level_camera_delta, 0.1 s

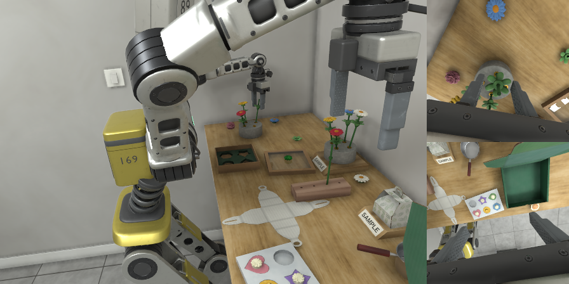R 188 175 397, 0 100 0, 15 0 -99, 110. L 170 484 1386, -2 100 -2, 51 -1 -86, 49. Base. Camera 1418, -4 43 90, 100 9 0

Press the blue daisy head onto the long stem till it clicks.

R500500500 L502491501500500500500 B500500500
